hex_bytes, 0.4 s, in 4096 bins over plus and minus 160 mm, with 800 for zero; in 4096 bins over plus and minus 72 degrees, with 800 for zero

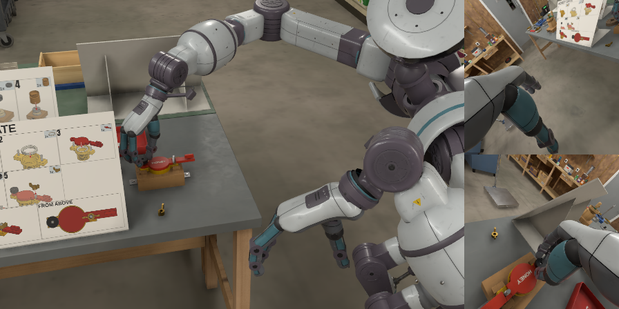R -245 841 1263, -1 100 -3, -74 -3 -67, 18, tips 20 38 153, 33 77 155, 9 75 154. L 120 659 676, 0 100 0, 100 0 1, 119, tips 21 14 152, 30 -130 154, 6 -130 154. Base. Camera 925, 0 55 83, 100 0 0

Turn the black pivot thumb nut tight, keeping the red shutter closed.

8037FC8038087DDB4CF98800800800800800800800800800800800800800800800000800800800800800800800800800800800800
